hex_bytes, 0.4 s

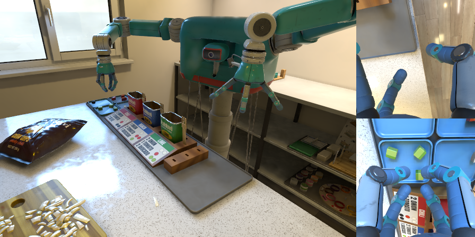R -334 336 1053, 0 100 -1, 99 0 -17, 23, tips 0 -18 123, 19 0 123, 0 18 123, -18 0 123. L 195 241 613, -4 100 1, 33 0 94, 40, tips 0 26 123, 95 0 110, 0 -26 123, -96 0 109. Base. Camera 449, 1 42 91, 100 -2 0

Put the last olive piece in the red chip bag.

9713E6941800800800CD08007F180080080080080080D8007F3800800800800800800800800AF8800800800800800800800800800800800800800800800
